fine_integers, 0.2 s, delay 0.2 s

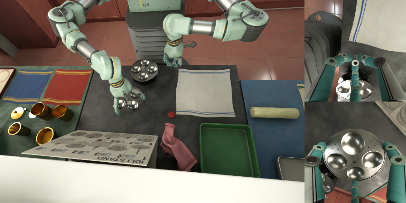R 576 -108 90, 0 0 -100, 10 -99 0, 142, tips 0 -82 146, 69 38 146, -70 39 147. L 356 110 80, 0 0 -100, 76 65 0, 12, tips 0 15 147, 12 -7 146, -11 -7 146. Base. Camera 905 123 751, -43 -14 -89, -9 99 -12
57639,-10842,9027,31349,1627,13,14210,0,-8225,14579,6943,3816,14643,-7008,3862,14665,35647,11013,8036,13183,28476,-37,1188,0,1454,14661,1238,-743,14613,-1100,-664,14621,0,0,0

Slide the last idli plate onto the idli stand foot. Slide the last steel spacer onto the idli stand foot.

48725,-13637,15290,31318,1488,-93,13024,0,-7052,14941,4972,2868,15138,-5206,2961,15164,42515,15490,12906,13195,28489,-27,0,0,449,14165,204,-40,14004,-51,44,13949,-3,1,-3
